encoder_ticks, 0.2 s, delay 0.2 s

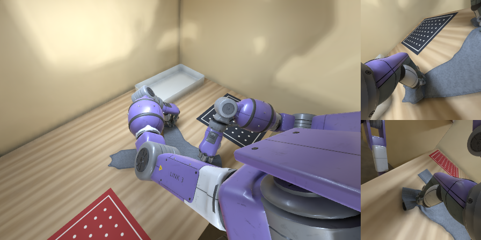R joints 62 10 -58 93 69 -88 -62, 345 91 16, 1 -1 -100, -59 81 -1, 0, tips 15 42 125, 22 50 125, 2 48 124, -12 47 122. L joints 72 24 -31 55 74 -82 -76, 577 165 16, 1 -1 -100, -11 99 -1, 0, tips 15 -40 124, 21 -47 124, 6 -49 126, -13 -47 122. Torso joints 440. Base. Camera 80 335 596, 63 -27 -72, -38 -93 2
2751,2158,1389,3104,2839,1049,1340,0,15,42,125,22,50,125,2,48,124,-12,47,122,2863,2316,1690,2677,2894,1118,1182,0,15,-40,124,21,-47,124,6,-49,126,-13,-47,122,440,0,0,2048

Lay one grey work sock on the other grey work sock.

2759,2159,1394,3120,2845,1036,1357,25,15,24,125,22,70,127,3,69,126,-14,72,123,2866,2324,1693,2697,2894,1105,1206,26,15,-23,125,21,-69,126,4,-70,126,-13,-71,123,440,0,0,2048
